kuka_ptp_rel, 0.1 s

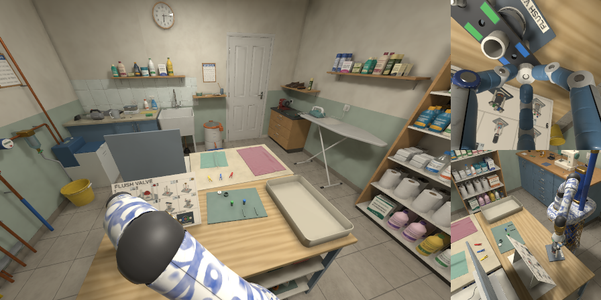R joints -63 39 -27 87 20 58 -54, 427 368 983, 0 0 -100, 9 100 0, 21, tips 0 -20 145, 15 8 144, -16 10 145. Torso joints 575. Base. Camera 27 128 1624, 83 -22 -51, -25 -97 0

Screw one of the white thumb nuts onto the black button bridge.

PTP_REL {A1 2.24, A2 -0.22, A3 3.34, A4 -0.24, A5 -2.42, A6 -0.40, A7 -10.59}
GRIP(19.6)
